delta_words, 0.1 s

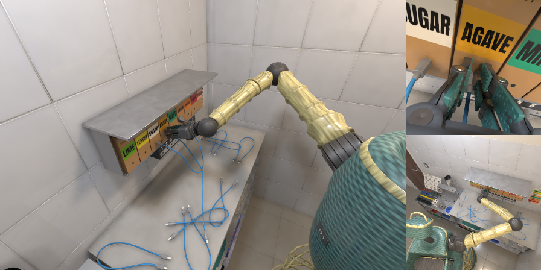R -180 538 799, -83 38 42, 45 0 89, 16. Base. Camera 919, -1 57 82, 100 2 0

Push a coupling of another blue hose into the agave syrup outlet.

R right 1 up 1 near 1 tipaway 0 open 26 B500500500
